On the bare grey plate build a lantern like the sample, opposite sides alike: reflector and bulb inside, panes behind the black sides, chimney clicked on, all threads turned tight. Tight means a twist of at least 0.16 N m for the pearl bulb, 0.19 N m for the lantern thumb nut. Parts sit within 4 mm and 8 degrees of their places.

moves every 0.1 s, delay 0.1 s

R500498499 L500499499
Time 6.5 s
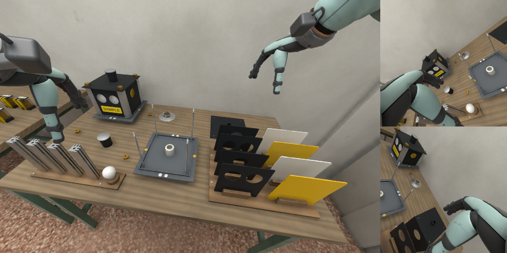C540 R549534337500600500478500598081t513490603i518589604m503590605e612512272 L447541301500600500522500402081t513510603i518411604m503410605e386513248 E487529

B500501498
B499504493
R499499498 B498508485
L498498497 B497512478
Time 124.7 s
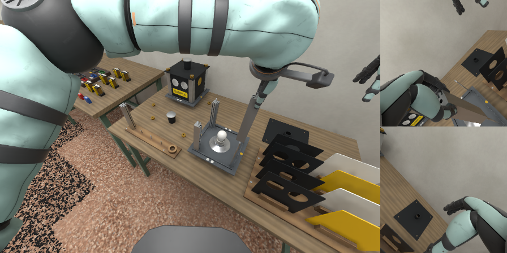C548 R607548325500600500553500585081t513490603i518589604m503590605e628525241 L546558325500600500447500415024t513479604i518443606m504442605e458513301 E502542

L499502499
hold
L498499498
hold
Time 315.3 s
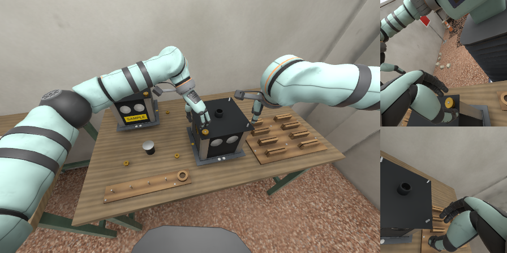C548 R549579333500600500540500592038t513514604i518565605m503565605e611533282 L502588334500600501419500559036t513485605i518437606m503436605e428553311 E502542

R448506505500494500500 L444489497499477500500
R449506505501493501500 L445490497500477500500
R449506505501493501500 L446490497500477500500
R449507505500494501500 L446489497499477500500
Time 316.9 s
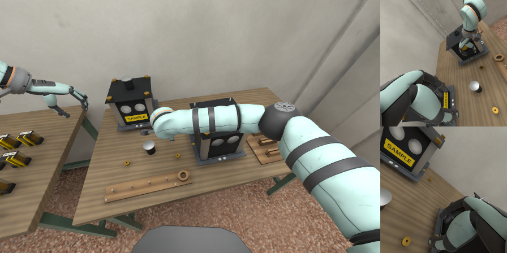C547 R483618342501600500513500599038t513514604i518565605m503565605e553559307 L407571333501600501429501430036t513485605i518437606m503436605e370529249 E502542

R501550499 L475495498500489501500
R502549499 L488497498500494501500
R502546499
R502535499
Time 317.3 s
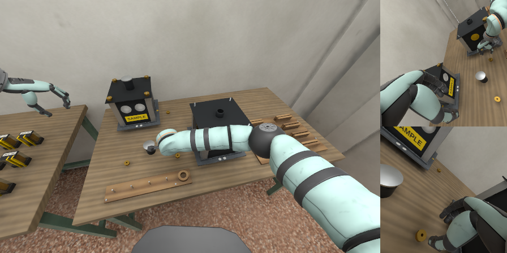C547 R483638342501600500513500599038t513514604i518565605m503565605e550574303 L397570332500600500440501420036t513485605i518437606m503436605e370526243 E502542

R502522499e494511495
R501511498e496504498 L501498499
hold
hold
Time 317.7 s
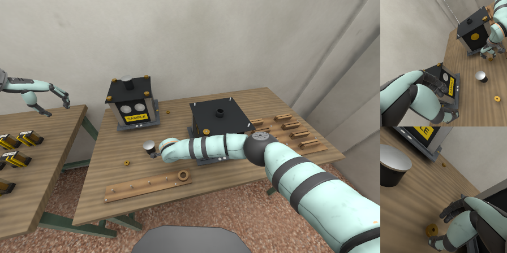C548 R483650342500600500513500599038t513514604i518565605m503565605e548579301 L397570332500600500440500420036t513485605i518437606m503436605e370526243 E502542

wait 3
L502498499
L503498499
hold
hold
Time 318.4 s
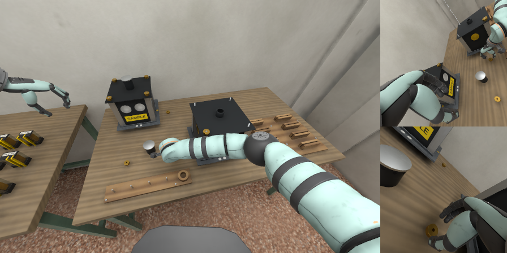C548 R483650342500600500513500599038t513514604i518565605m503565605e548579301 L397570332500600500440500420036t513485605i518437606m503436605e370526243 E502542

hold
R502505500
R502512500500500501500
R502513499
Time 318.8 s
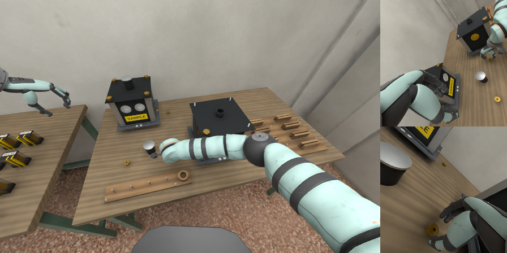C548 R483652342500600500513500599038t513514604i518565605m503565605e548580301 L398569332500600500440500420036t513485605i518437606m503436605e370526243 E502542

R501511499t500503500i500498500m500498500
R501506499t500505500i500496500m500496500
R501502499t500505500m500496500
Rt500504500i500496500m500496500
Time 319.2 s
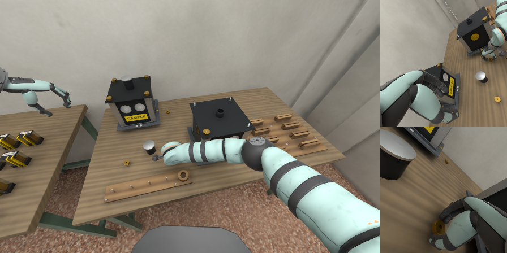C548 R483656342499600500513500599035t513516604i518563605m503563605e547583299 L398569332500600500440500420036t513485605i518437606m503436605e370526243 E502542

Rt500504500i500496500m500496500
Rm500496500
Rt500503500i500497500m500496500
Rt500503500i500497500m500496500
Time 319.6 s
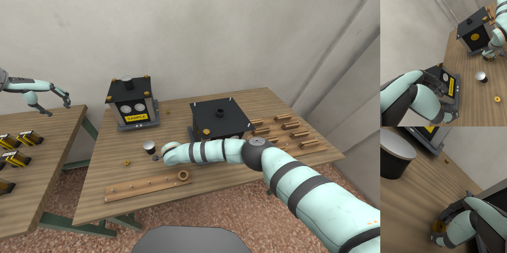C548 R483656342500600500513500599024t513521604i518558605m503558605e547583299 L398569332500600500440500420036t513485605i518437606m503436605e370526243 E502542

Rt500503500i500497500m500496500
Rt500504500i500497500m500496500
Rt500499500i500496500m500495500
Rt499500500i500501500m501500500
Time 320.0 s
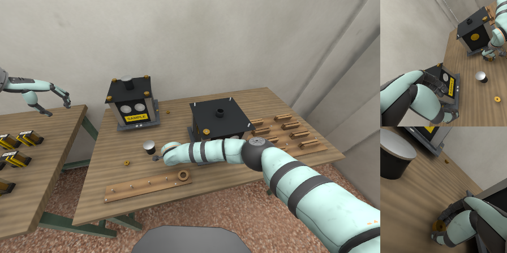C548 R483656342500600500513500599019t513523604i518556605m503555605e547583299 L398570332500600500440500420036t513485605i518437606m503436605e370526243 E502542

R501496499t500507498i500498499m500499499
R501486499t501515496i500494498m500498498
R501473499t502519494i499490497m500495498
R501460499t501516495m500494498e507478510
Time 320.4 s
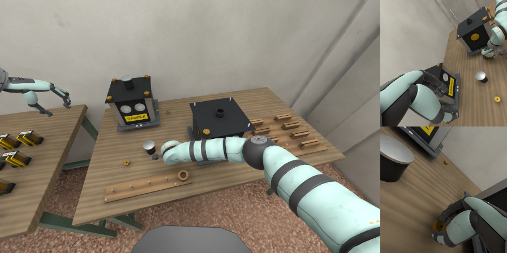C548 R483653342499600500513500599017t513525604i518554605m503555605e548582299 L398570332500600500440500420036t513485605i518437606m503436605e370526243 E502542

R501451499m501492497e508472511
R500448499e507472510
R500447499e506472509
R501447499m500492497e505471508
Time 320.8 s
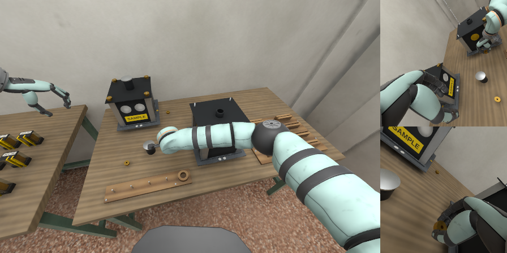C548 R483632342499600500513500599015t513526604i517553604m504555605e552571304 L398570332500600500440500420036t513485605i518437606m503436605e370526243 E502542

R501447499
R501447499
R501447499
R501447499
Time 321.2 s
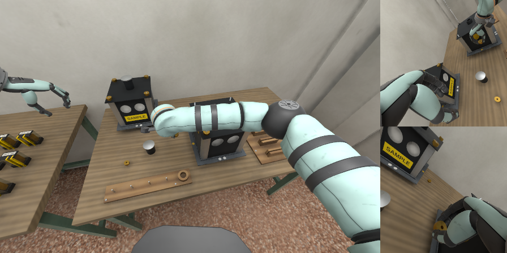C548 R483612342499600500513500599015t513526604i517553604m503554605e554558307 L398569332500600500440500420036t513485605i518437606m503436605e370526243 E502542

R503449500
R513459504
R524471508
R535484512
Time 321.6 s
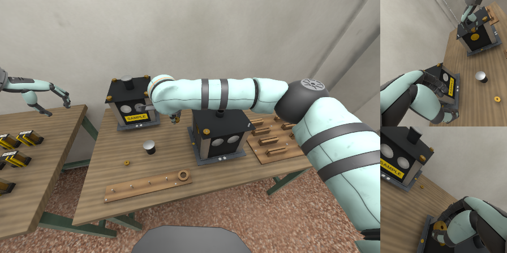C548 R487590344499600500513500599015t513526604i517553604m503554605e558546307 L398569332500600500440500420036t513485605i518437606m503436605e370526243 E502542

R540494515
R534498512
R523498507
R511498503
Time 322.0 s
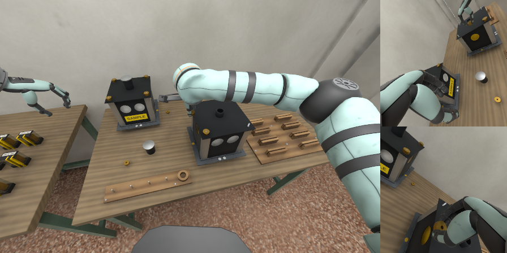C548 R500588349499600500513500599015t513526604i517553604m503554605e570545306 L398569332500600500440500420036t513485605i518437606m503436605e369526243 E502542

hold
hold
hold
R511499498500492500500
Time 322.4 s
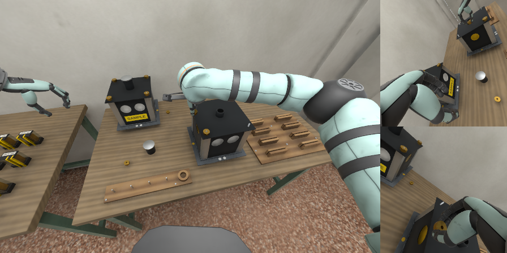C548 R503588350500600500513500599015t513526604i517553604m503554605e573545306 L397569332500600500440500420036t513485605i518437606m503436605e370526243 E502542

R521499497500483500500
R528500496500475500500 L503498499500500500500
R533500495500470500500
R535500495500469500500
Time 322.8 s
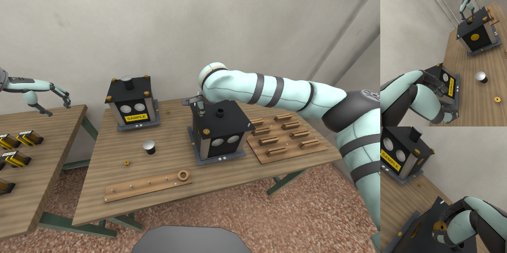C548 R512588349500600500484500599015t513526604i517553604m503554605e584549303 L398569332500600500440500420036t513485605i518437606m503436605e370526243 E502542

R535500496500469500500 L500498498
R535500496500468500500t499514496i500492498
R535500495500467500500
R535501496500468500500
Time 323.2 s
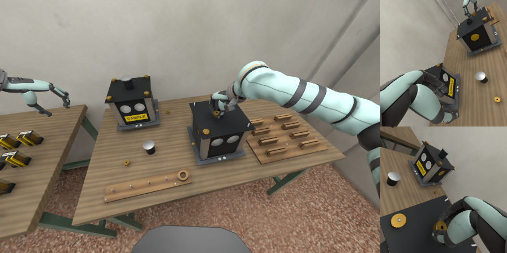C548 R527589347500600500440500580015t513526604i517553605m503554605e602555293 L397569332500600500440500420036t513485605i518437606m503436605e369526243 E502542

R535501496500468500500
R535501496500468499500
R535501495500468499500
R535500495499468500500
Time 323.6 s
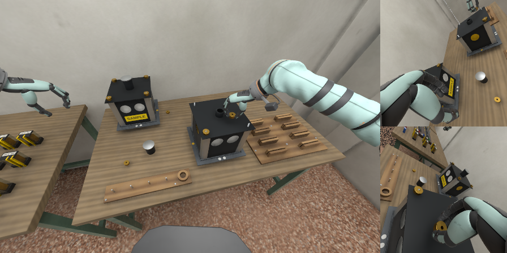C548 R542590346500600500410500543015t512525604i518552605m503554605e611559285 L397569332500600500440500420036t513485605i518437606m503436605e369526243 E502542

R534500495499468499500
R530501496500470499500t501515495
R526503496500475499500
R517507497500483499500
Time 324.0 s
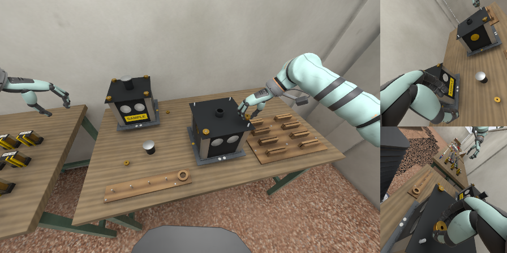C548 R554591344499600500400499504015t512525604i518552605m503554605e612560284 L397569332500600500440500420036t513485605i518437606m503436605e369526243 E502542

R509511498500491499500
R504508498499496499500
hold
hold
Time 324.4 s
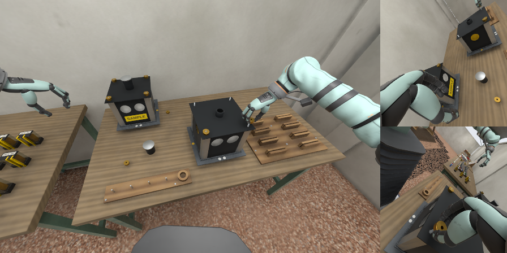C548 R559595344500600499401500487015t512526604i518552605m503554605e611562284 L397569332500600500440500420036t513485605i518437606m503436605e369526243 E502542

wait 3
R500499499
hold
hold
R500500499
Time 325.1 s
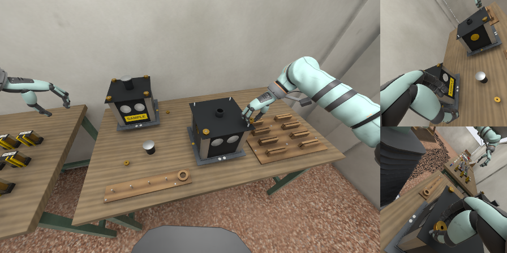C548 R559595344500600499401500487015t512526604i518552605m503554605e611562285 L397569332500600500440500420036t513485605i518437606m503436605e369526243 E502542

R500501499501500500500
Rt502515495
R501500498
R501501498
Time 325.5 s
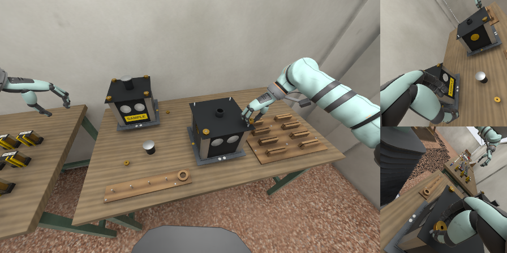C548 R559595344500600500401500487015t512526604i518552605m503554605e611562284 L397569332500600500440500420036t513485605i518437606m503436605e369526243 E502542

R501502499
R500503499
R500503499
hold
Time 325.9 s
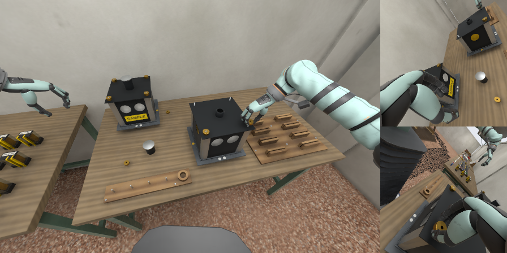C548 R559597344500600500401500487015t513526604i518553605m503554605e611563284 L397569332500600500440500420036t513485605i518437606m503436605e369526243 E502542

hold
hold
R501503498
R500507498500504500500
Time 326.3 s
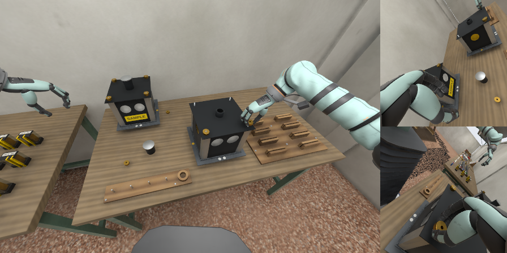C548 R559598344500600500401500487015t513526604i518553605m503554605e611564284 L397569332500600500440500420036t513485605i518437606m503436605e369526243 E502542

R500504499500523500500
R499500499500544500500
R499500499501554500500e523498472
R499500499501555501500
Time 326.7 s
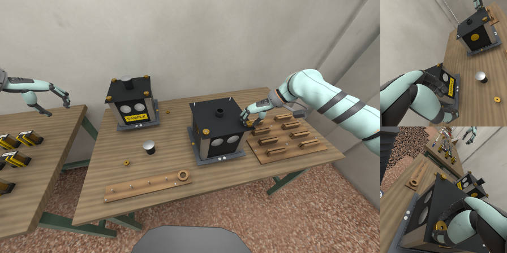C548 R558600344501600499405501531015t513525604i518552605m503554605e616564278 L397569332500600500440500420036t513485605i518437606m503436605e369526243 E502542

R499500500500555501500
R499500500500555501500
R499500500501555500500
R499500501501556500500
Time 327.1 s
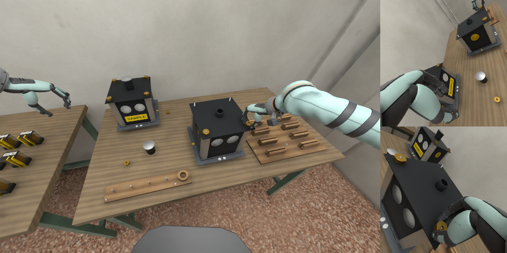C547 R558600344500600499459501591015t512526604i518552605m503554605e622560272 L397570333500600500440500420036t513485605i518437606m503436605e369526244 E502542

R500500501501556500500
R500500501500556500500
R501500501500555500500
R501500501501552499500
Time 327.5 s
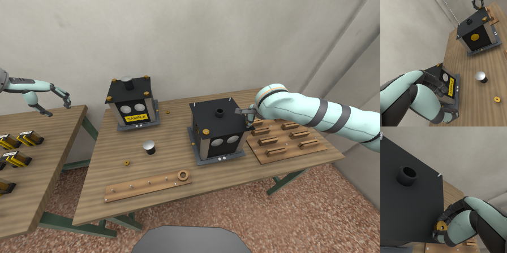C547 R558600345499600499540501592015t512526604i518552605m503554605e614557282 L397570333500600500440500420036t513485605i518437606m503436605e369526244 E502542

R501499500501533499500
R501499500
hold
hold
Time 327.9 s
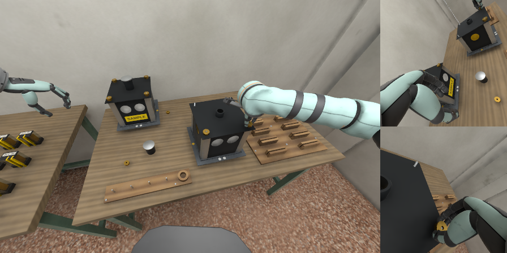C547 R558600346500600500572500570015t512526604i518552605m503554605e606552291 L397570333500600500440500420036t513485605i518437606m503436605e370526243 E502542

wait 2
Rt501508498i500497499m500496498
Rt501500500i500500501m500499500
Rt500499500i500501500m500501500
Rt500499500i500502500m500502500
Rt500499500i500502500m500503500
Rt500498500i500503500m500503500
Rt501493500i500506500m500505500
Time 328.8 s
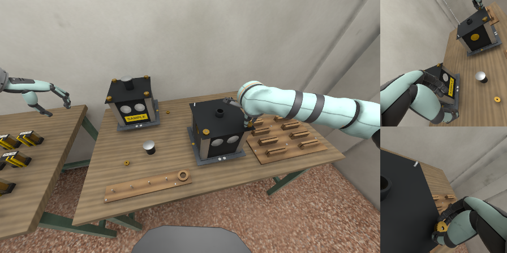C548 R558600346500600500572500570020t512523604i518554605m503557605e606552291 L397570333500600500440500420036t513485605i518437606m503436605e369526243 E502542

Rt501494500i500506500m501504500
hold
Ri500503500
R499499496
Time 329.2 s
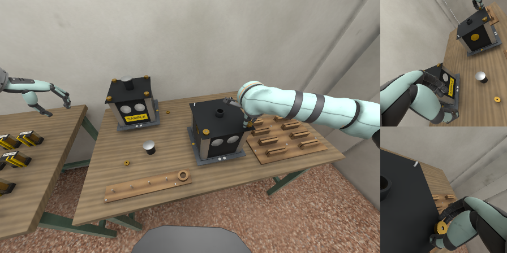C547 R558600346500600500572500570031t513517604i518560605m503561605e606552291 L397570332500600500440500420036t513485605i518437606m503436605e369526243 E502542

R497499492
R500498489500497500500
R507498486500492500500
R510499484500488500500
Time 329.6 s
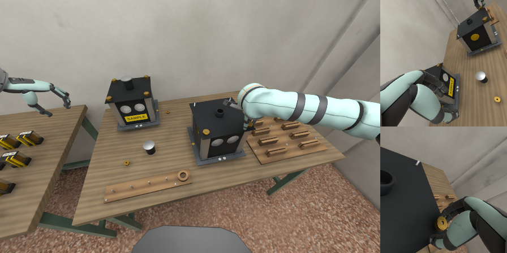C548 R557600343500600500571500571033t513517604i518563605m504563605e607552290 L397570332500600500440500420036t513485605i518437606m503436605e369526243 E502542

R508499481499486500500i499496500
R501499482499486500500i499494500
R494499487500486500500i500493500
R489499494500487500500i500495500
